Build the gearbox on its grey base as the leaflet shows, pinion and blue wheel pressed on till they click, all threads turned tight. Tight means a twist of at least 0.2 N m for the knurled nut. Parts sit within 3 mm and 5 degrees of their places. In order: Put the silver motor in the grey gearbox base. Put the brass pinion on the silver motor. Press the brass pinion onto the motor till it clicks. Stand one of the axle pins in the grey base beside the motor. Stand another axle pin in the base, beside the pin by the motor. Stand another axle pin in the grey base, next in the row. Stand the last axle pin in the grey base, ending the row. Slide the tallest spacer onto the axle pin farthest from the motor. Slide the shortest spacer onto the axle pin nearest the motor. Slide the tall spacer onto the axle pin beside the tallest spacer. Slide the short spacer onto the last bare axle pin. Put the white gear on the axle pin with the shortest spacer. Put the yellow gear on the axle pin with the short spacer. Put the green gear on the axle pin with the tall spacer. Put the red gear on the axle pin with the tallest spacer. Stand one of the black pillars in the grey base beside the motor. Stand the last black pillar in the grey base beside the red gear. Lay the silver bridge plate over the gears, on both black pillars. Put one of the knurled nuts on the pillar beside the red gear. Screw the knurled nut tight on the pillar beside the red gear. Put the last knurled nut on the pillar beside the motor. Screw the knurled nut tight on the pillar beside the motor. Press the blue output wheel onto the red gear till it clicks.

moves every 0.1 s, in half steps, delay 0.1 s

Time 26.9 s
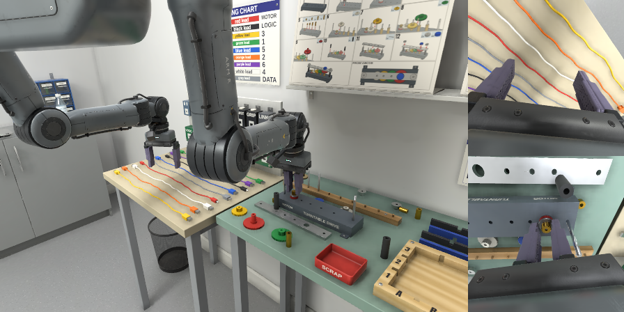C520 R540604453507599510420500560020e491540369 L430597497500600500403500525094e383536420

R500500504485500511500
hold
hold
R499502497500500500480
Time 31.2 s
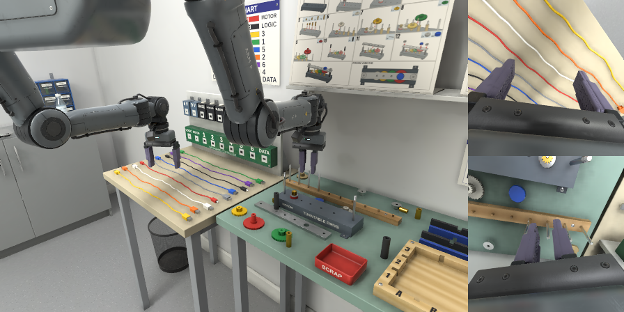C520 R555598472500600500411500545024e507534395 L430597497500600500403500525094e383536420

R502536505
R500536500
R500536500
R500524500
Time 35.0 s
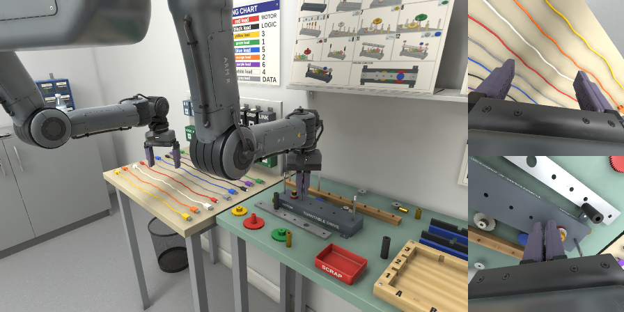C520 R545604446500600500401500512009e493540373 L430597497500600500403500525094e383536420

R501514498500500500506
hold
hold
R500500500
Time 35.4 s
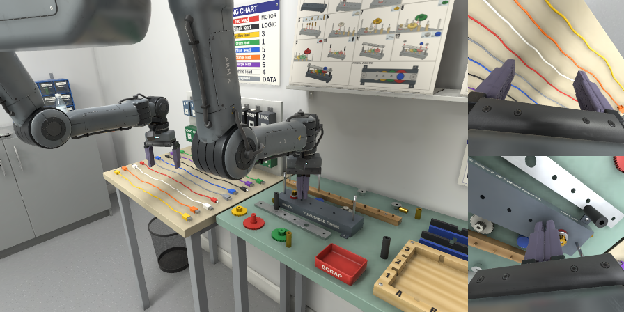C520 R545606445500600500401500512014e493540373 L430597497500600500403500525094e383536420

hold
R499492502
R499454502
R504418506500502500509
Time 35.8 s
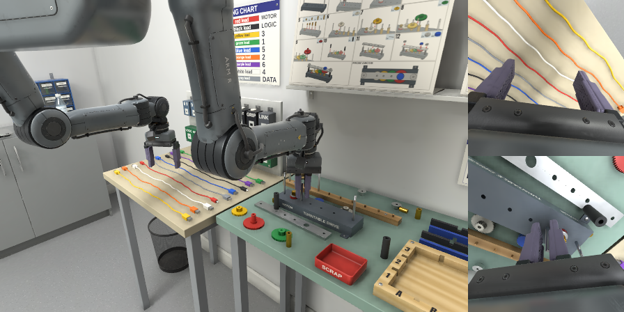C520 R545604445500600500401500512015e493540373 L430597497500600500403500525094e383536420

R528432528500516500500
R549468554500530500500
R562490566498536499500
R559502562498536499500
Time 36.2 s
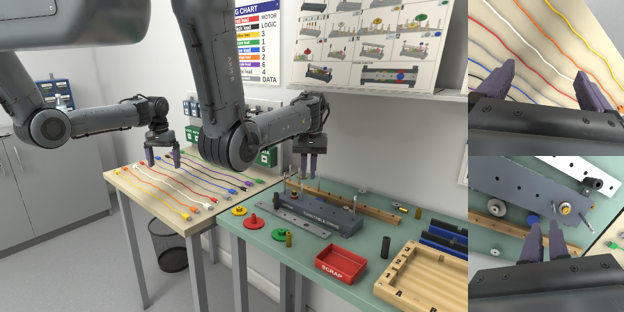C520 R552593453500600500404500527017e495539380 L430597497500600500403500525094e383537420

R544514547500530500500
R527518530501518498500
R514512514501508498500
hold
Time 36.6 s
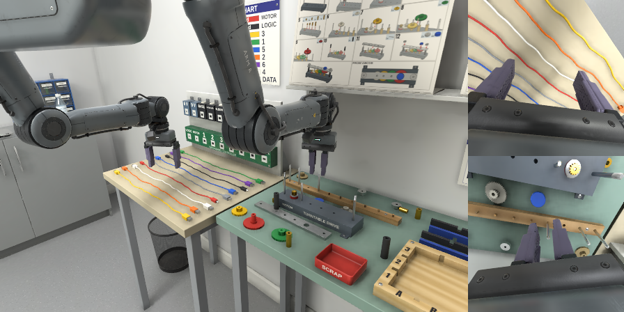C520 R561595463500600500410500544024e506536390 L430597497500600500403500525094e383536420

hold
hold
R506518513
R510534528
R512536529
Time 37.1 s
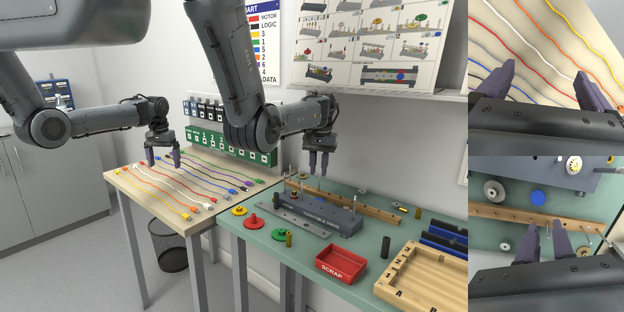C520 R562598465500600500410500545024e509534393 L430597497500600500403500525094e383537420

R510534519
R503536508
R501534503
R500524500
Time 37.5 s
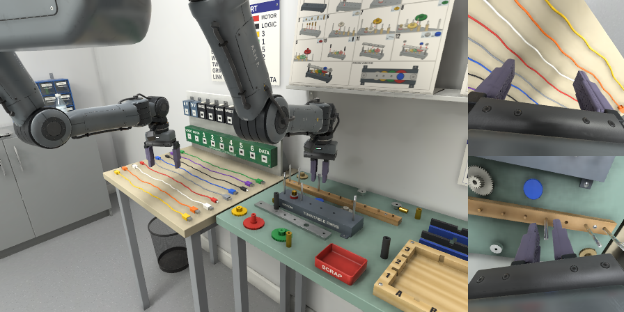C520 R563605468500600500410500545024e512532396 L431597497500600500403500525094e383536420

R500512500
R500504500
hold
R500500500500500500476
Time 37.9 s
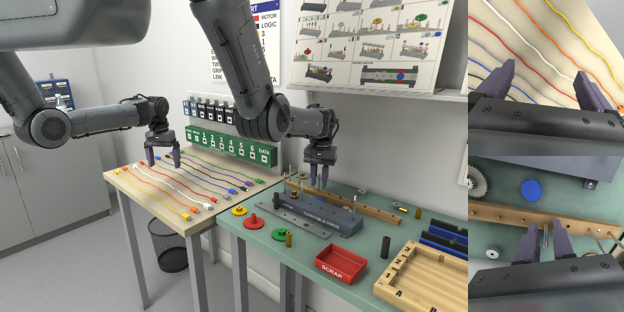C520 R563609468500600500410500544024e512532397 L430597497500600500403500525094e383536420

hold
hold
hold
hold
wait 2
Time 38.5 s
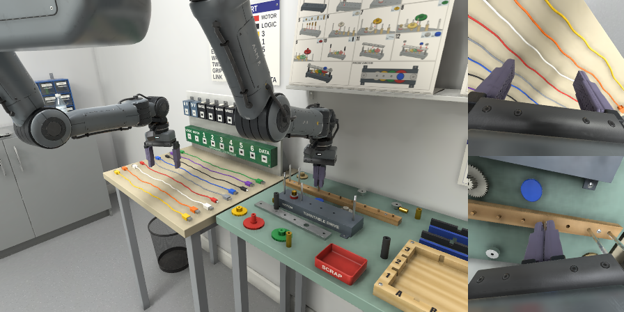C520 R563609468500600500410500544005e512532397 L430597497500600500403500525094e383536420

hold
R500496500
R500474500
R496454494500502500500
R484456465500508500500
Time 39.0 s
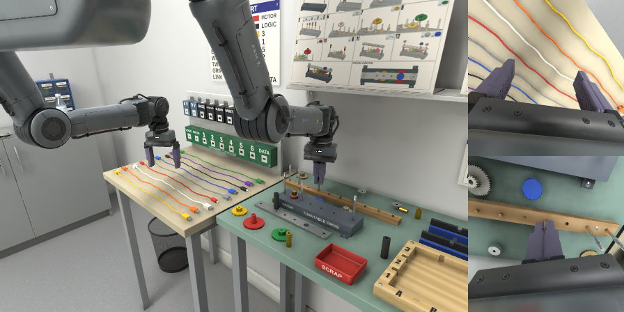C520 R563605468500600500411500545005e512532396 L430597497500600500403500525094e383536420

R469468436499512502500
R461482420499514502500
R460490417500516500500
R461498420500516500500
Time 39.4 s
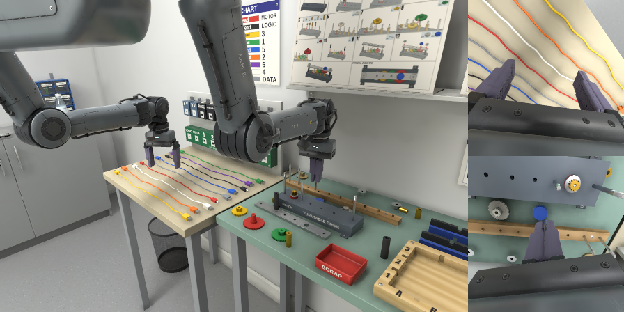C520 R555598452500600501416500554005e499539381 L430597497500600500403500525094e383536420

R465504426497514501500
R479506455497508501500
R493502484
hold
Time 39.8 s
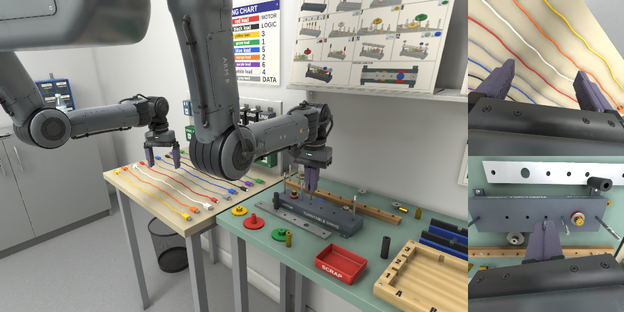C520 R550599442500600500420500560005e492540373 L430597497500600500403500525094e383536420

hold
R500512500
R500520500
R500516500
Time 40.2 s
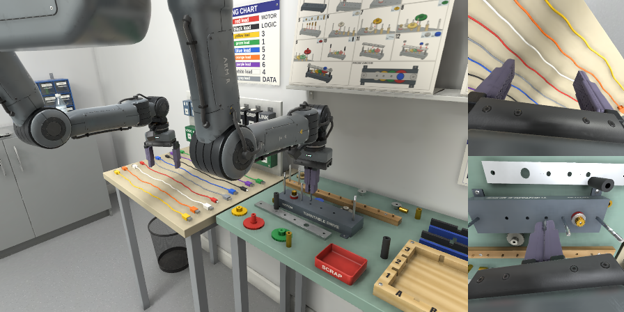C520 R550600442500600500420500560005e492540373 L430597497500600500403500525094e383536420

R500510500
R500510500
R500510500
hold
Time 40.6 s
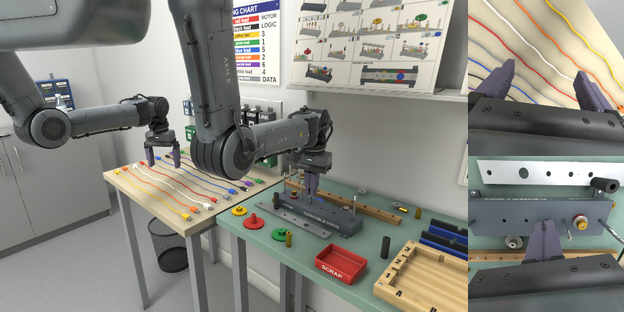C520 R550603442500600500420500560005e493540373 L430597497500600500403500525094e383536420

hold
R500500500
hold
R500502500
R500512500
R500518500500500500510
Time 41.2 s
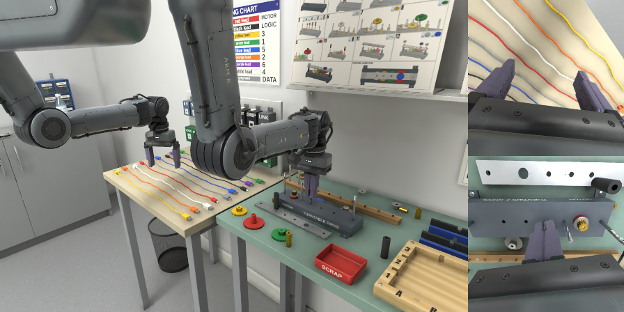C520 R550604442500600500420500560005e493540373 L430597497500600500403500525094e383536420

R500514500
hold
hold
hold
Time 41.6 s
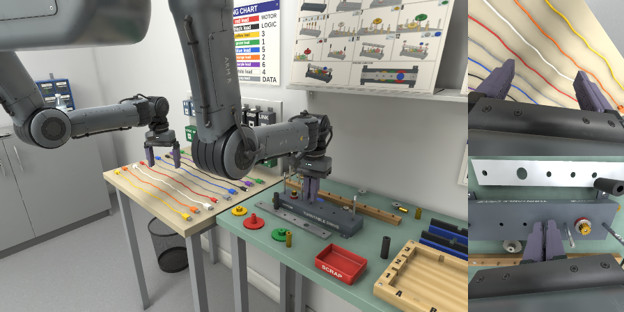C520 R550606442500600500420500560015e493540373 L430597497500600500403500525094e383536420

hold
R500492500
R500452500
R499418508500500500509
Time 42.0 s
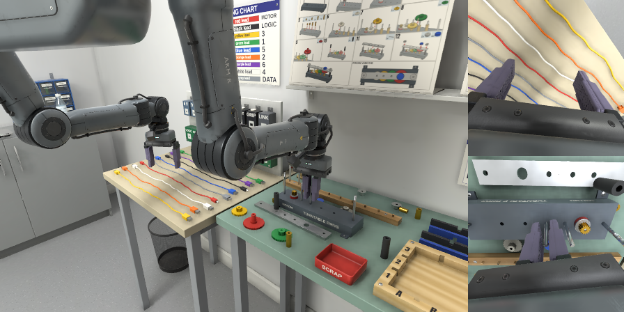C520 R550604442500600500420500560015e493540373 L430597497500600500403500525094e383536420

R496432543
R491468582500500500500
R490490601
R490500601
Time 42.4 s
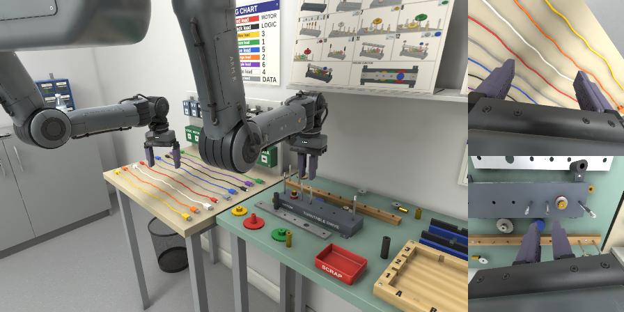C520 R549593454500600500420500560024e496539378 L430597497500600500403500525094e383537420

R491506600
R491508593
R493510566
R495512535
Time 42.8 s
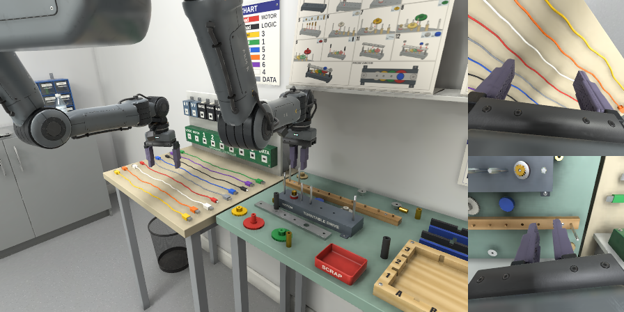C520 R547594475500600500420500560024e504535394 L430597497500600500403500525094e383537420

R497510512
R499504502
hold
hold
R508516512
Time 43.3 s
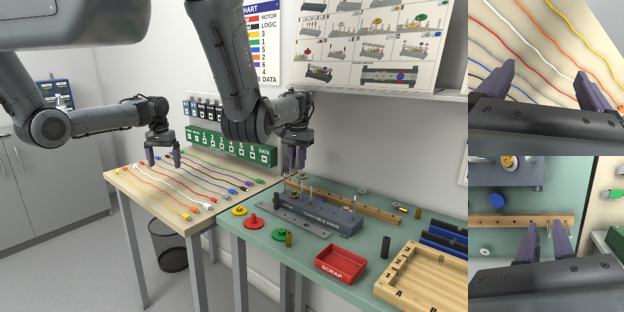C520 R547596478500600500420500560024e505533398 L430597497500600500403500525094e383536420

R515532523
R515536523
R511534515
R506536507
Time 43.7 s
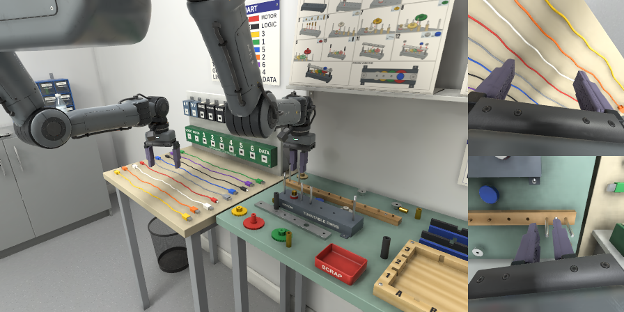C520 R549601482500600500420500560024e507531402 L431597497500600500403500525094e383536420

R501534503
R499524502
R500512500
hold
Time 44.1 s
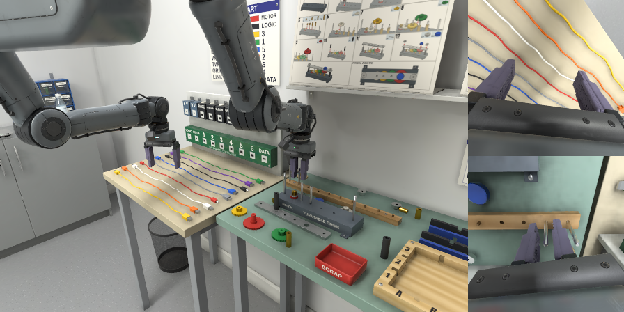C520 R550608483500600500420500560024e509529405 L430597497500600500403500525094e383536420

hold
R500500500500500500476
hold
hold
hold
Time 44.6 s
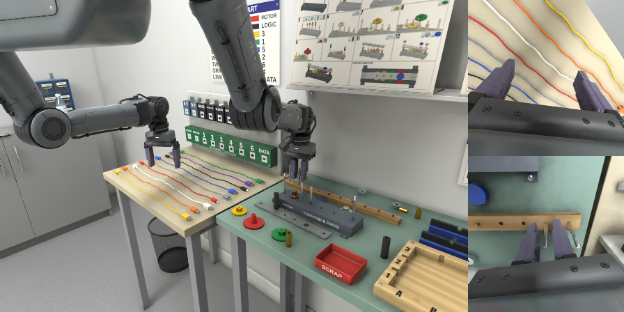C520 R550609482500600500420500560022e509529405 L430597497500600500403500525094e383536420

hold
hold
R500496500
R500474500
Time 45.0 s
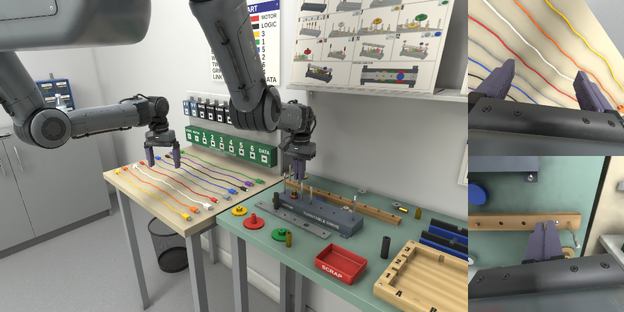C520 R550608482500600500420500560005e509529405 L430597497500600500403500525094e383536420

R500454494
R504452463
R511462429
R514472406
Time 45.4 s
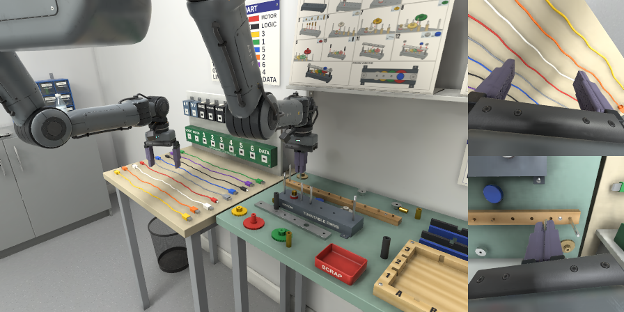C520 R551599477500600500420500559005e507532400 L431597497500600500403500525094e383536420

R514478400
R516480401
R516480401
R514486400
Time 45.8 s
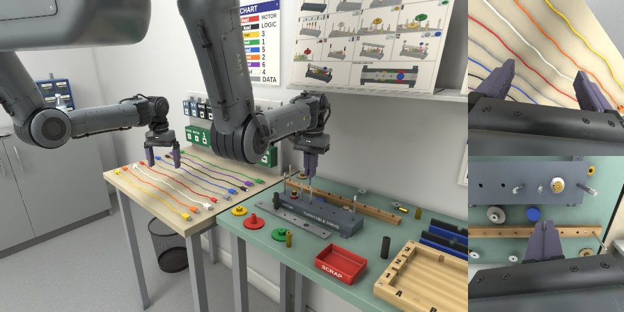C520 R554594456500600501420500560005e500538385 L430597497500600500403500525094e383536420

R514496405
R511520425
R507542451
R505532476
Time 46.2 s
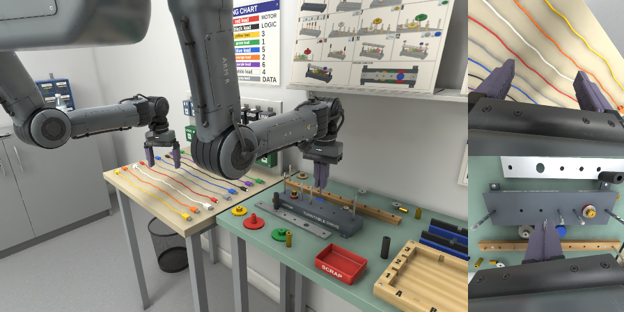C520 R556596437500600500420500559005e493540374 L430597497500600500403500525094e383536420

R503510493
hold
hold
R498510499
